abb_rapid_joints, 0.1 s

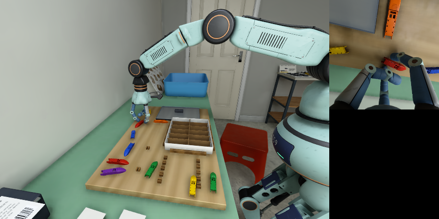R joints 6 59 53 1 60 -82, 646 -67 837, 0 0 -100, 25 97 0, 35, tips 0 27 106, 21 13 147, -21 12 147. Torso joints 274. Base. Camera 378 592 1181, 21 -90 -39, -97 -22 -2
MoveAbsJ [5.7,59.0,53.5,0.9,59.7,-81.9], vmax, fine, tool0;
g_MoveTo 34.9;
Set_thumb [0.0,27.4,105.9];
Set_index [21.2,12.5,146.7];
Set_middle [-21.0,12.3,146.8];
Set_torso [273.6];
Set_base [0.0,0.0,0.0];

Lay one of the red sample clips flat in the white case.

g_MoveTo 31.3;
Set_thumb [0.0,27.1,105.2];
Set_index [17.2,9.5,147.7];
Set_middle [-17.0,9.3,147.9];
Set_base [0.1,-0.1,0.0];
